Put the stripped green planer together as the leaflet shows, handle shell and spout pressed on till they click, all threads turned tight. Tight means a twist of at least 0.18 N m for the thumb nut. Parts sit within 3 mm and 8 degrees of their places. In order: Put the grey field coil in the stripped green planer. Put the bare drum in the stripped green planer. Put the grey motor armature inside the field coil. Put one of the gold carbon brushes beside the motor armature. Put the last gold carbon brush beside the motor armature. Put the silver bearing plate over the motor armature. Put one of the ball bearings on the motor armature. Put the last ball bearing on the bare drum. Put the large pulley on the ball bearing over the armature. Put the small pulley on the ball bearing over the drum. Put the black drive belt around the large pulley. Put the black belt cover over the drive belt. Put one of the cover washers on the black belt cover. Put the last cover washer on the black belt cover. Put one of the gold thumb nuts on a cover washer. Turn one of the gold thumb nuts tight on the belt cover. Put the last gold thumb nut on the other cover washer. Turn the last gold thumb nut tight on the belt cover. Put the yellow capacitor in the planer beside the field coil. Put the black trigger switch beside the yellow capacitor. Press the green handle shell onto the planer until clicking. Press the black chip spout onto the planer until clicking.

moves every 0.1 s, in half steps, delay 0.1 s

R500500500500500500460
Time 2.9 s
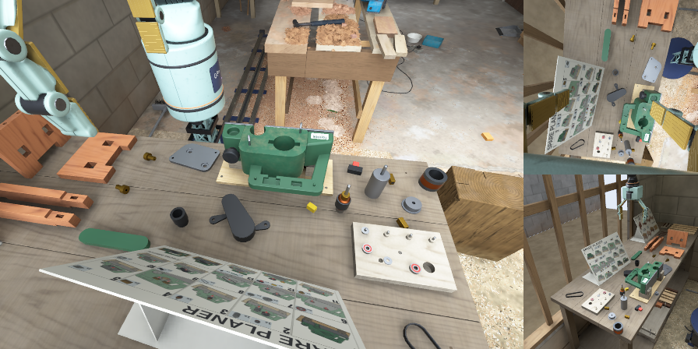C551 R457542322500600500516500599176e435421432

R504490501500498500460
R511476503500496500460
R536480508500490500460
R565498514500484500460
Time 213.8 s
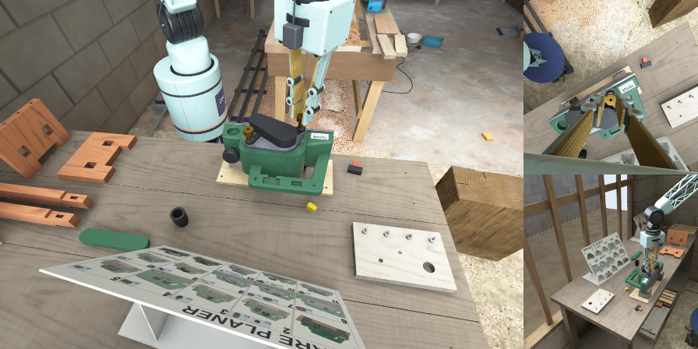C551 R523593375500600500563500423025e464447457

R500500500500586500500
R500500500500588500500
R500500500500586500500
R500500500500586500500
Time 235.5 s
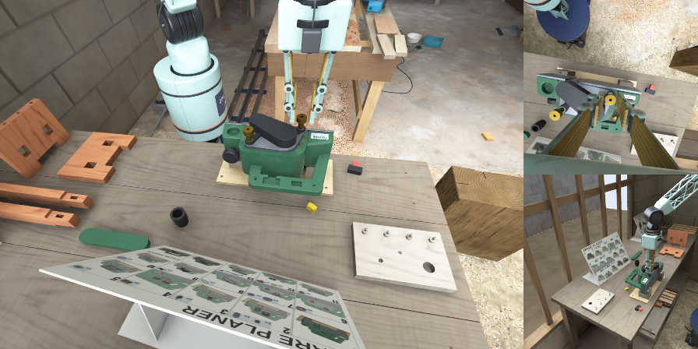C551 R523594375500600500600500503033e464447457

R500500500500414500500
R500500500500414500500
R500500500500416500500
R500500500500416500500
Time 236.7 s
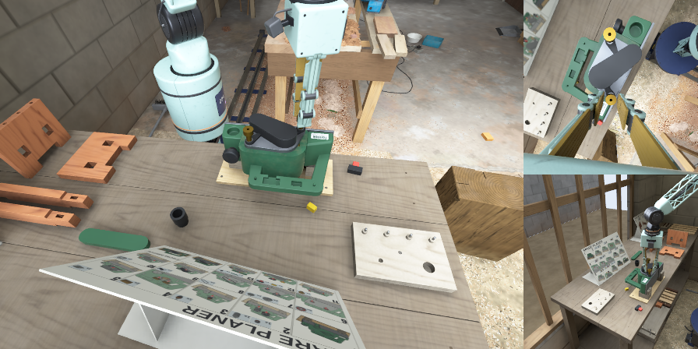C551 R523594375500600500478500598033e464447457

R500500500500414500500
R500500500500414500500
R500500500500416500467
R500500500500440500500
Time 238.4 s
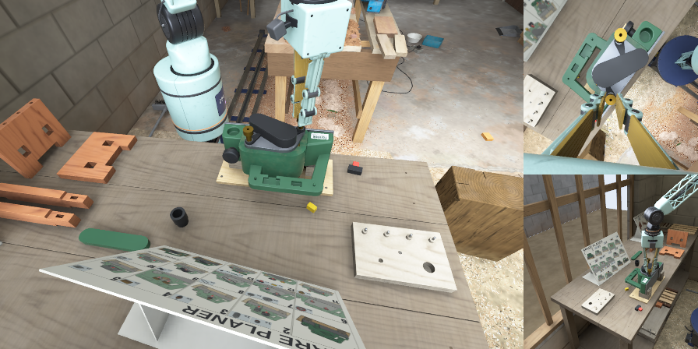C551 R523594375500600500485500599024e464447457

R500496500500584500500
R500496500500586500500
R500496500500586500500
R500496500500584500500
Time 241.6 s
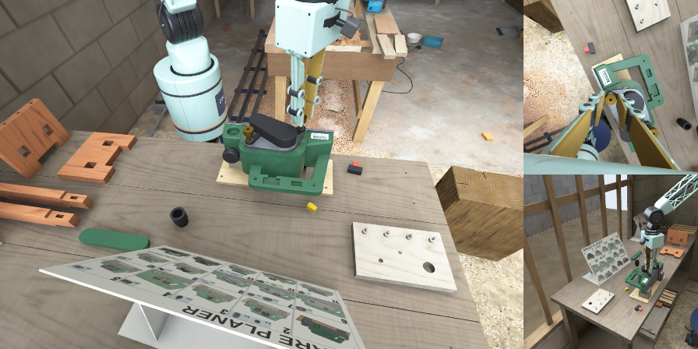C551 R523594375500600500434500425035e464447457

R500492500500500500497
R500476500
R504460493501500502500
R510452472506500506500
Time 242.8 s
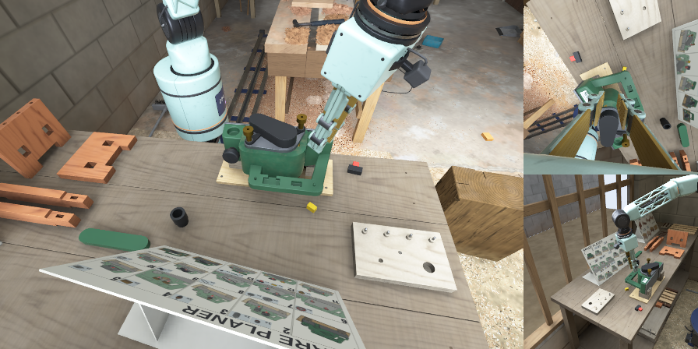C551 R532593349481597518434501425032e482472428

R519542440511500515500
R515550447510500514500
R515558454510500514500
R512562459510500514500
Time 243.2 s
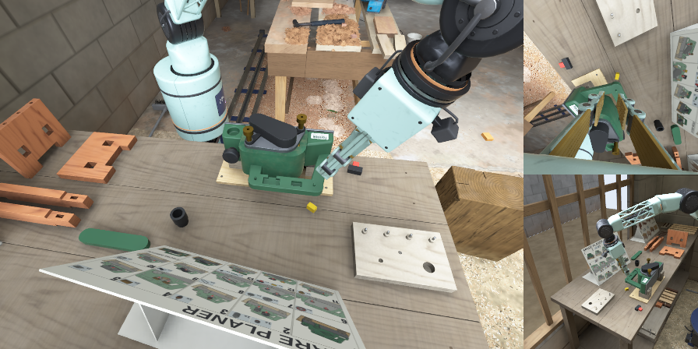C551 R536603336471592527433501425032e495500409

R510570465510500514500
R505582475510500514500
R502574487507500510500
R500556494
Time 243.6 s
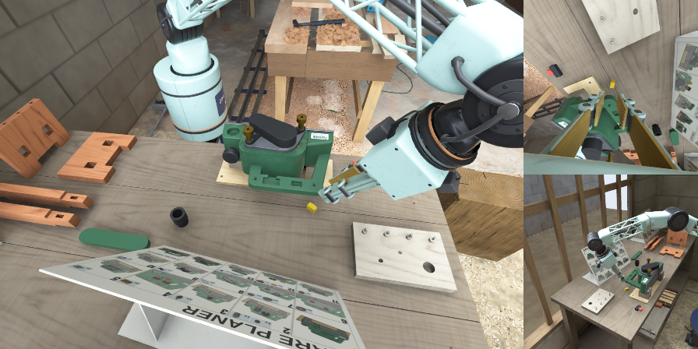C551 R538615331465588533433501426032e501518400

R499528498
R499512498
R500504500
R500500500500500500500
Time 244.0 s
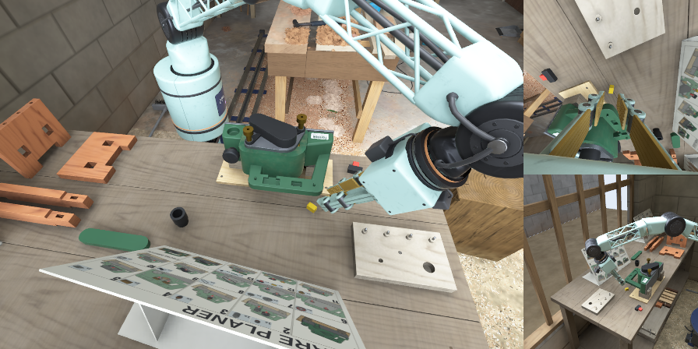C551 R538621331463587534433500426032e503526398

hold
hold
R494514506
R486532510
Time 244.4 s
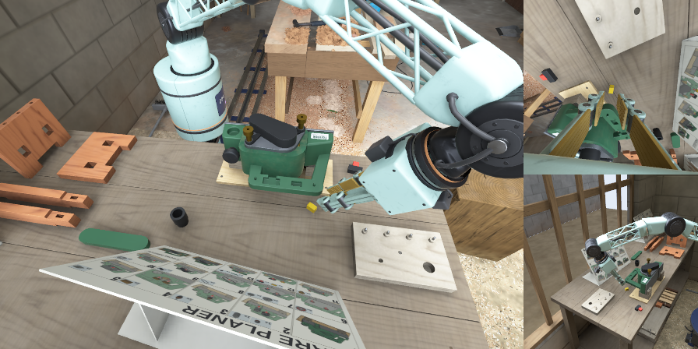C551 R538622331463587534433500426032e503525398

R481542514
R482542516
R482542516
R482540516
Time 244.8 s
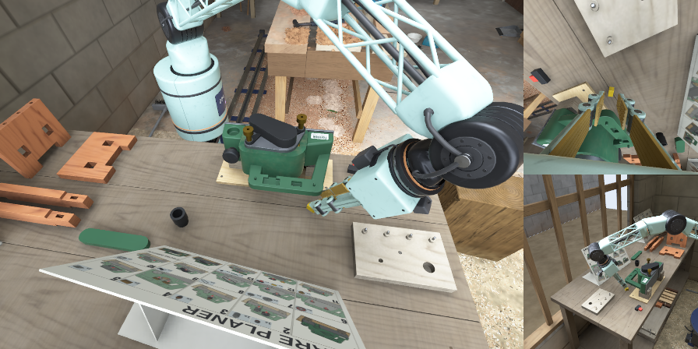C551 R535629334463586534433500426032e502523398

R485534513
R489526512
R494516506
hold
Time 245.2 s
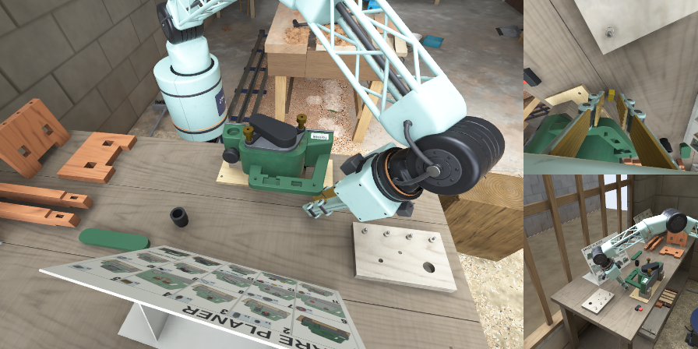C551 R531637337463586534433500426032e501521399

hold
hold
R500500500500500500468
hold
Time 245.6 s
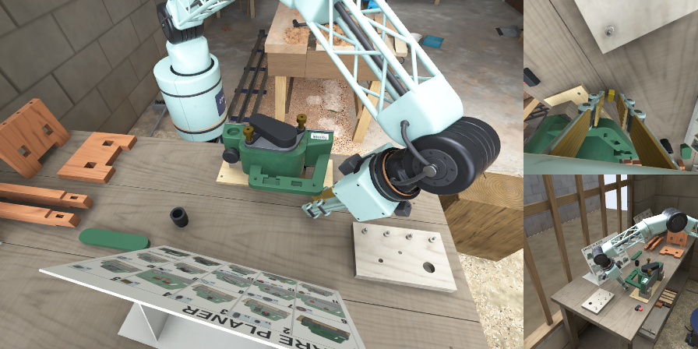C551 R531636336463587534433500426031e501520399

hold
hold
hold
hold
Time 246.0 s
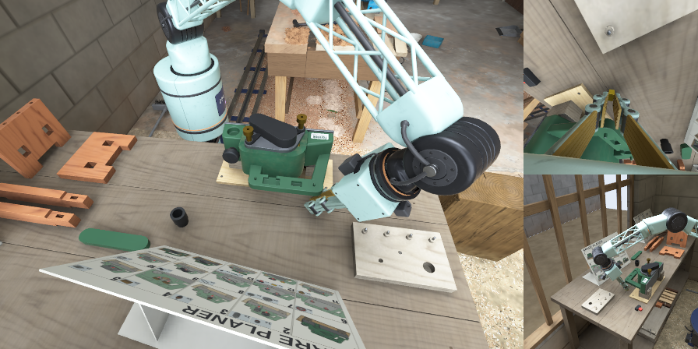C551 R531636336463587534433500426013e501520399

R501498498
R509496489
R518494476
R526494463
R529492460
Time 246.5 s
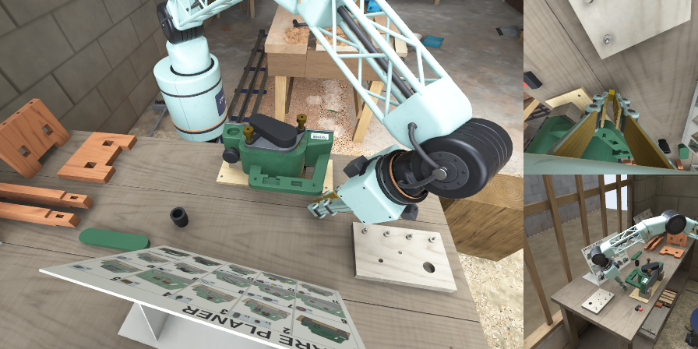C551 R534635333463587534433500426013e502523398

R521476473500498500500
R507450489498494501500
R498420501498484499500
R493404504498472499500
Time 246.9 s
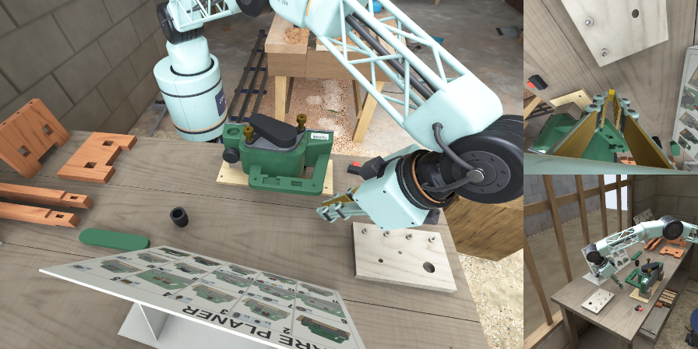C551 R537628328462587532435500424013e504531395

R483392512498460499500
R473394521498456501500
R456416534499456502500
R445444544499460504500
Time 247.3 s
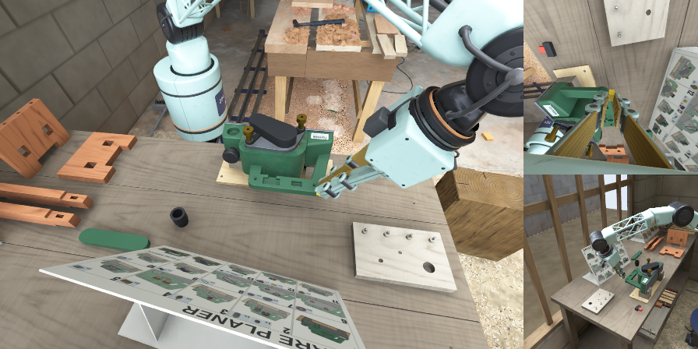C551 R532606333456588518462500408013e500504409

R441478545501464504500
R448510541501470504500
R465536528501480504500
R484542515501490502500
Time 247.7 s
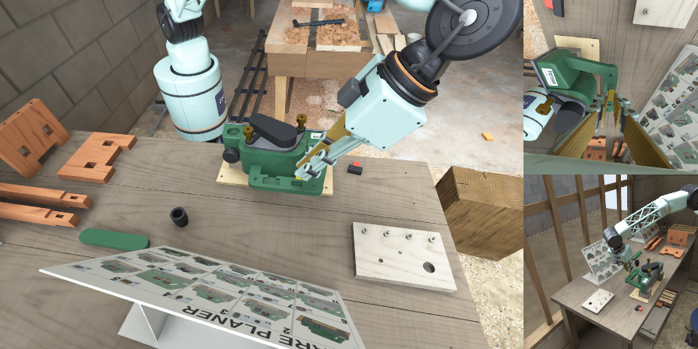C551 R521606341451587508483499402013e496488420

R497530503
R500514500
hold
hold
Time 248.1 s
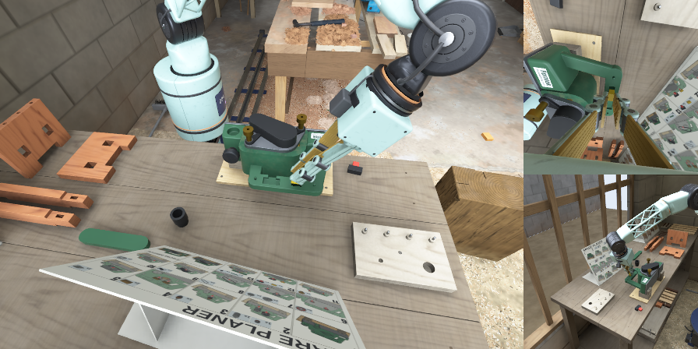C551 R520610341451587508484500401013e496488420

R500506500
R502510499502498499500
R502514499
R500514500500500500500
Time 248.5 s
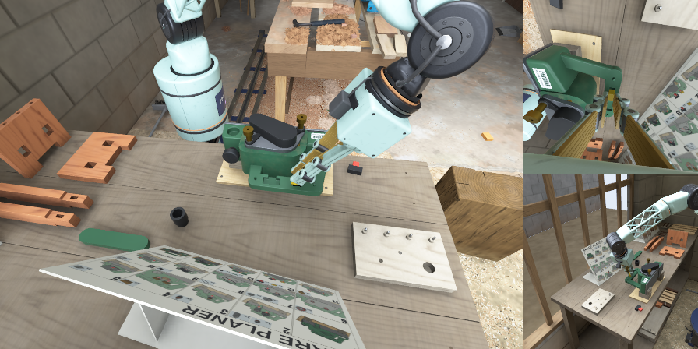C551 R521612341451587508485500401013e496489419

R500516500
R500514500
R500510500
hold
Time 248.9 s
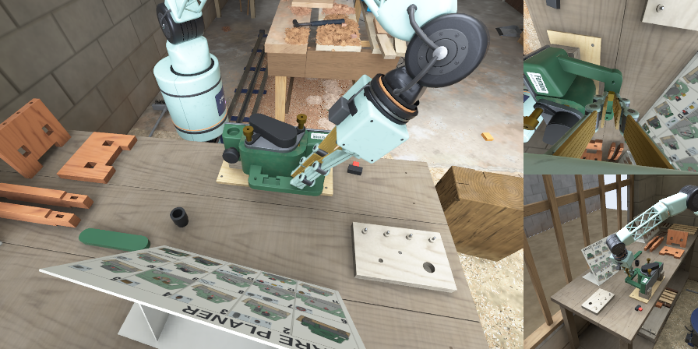C551 R521614341451587508484500401013e497490419

hold
R500504500500500500510
hold
hold
